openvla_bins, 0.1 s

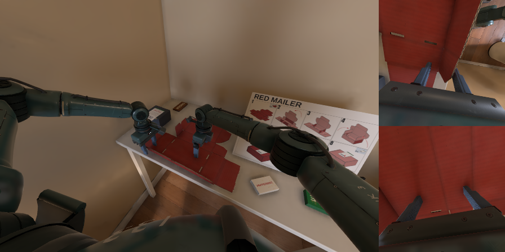R 60 108 635, 0 76 65, 50 -56 66, 101. L -188 104 606, 0 76 65, -50 56 -66, 50. Base. Camera 508, 0 -76 -65

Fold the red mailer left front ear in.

128 128 128 128 128 128 236 133 122 134 128 129 127 117 128 128 128
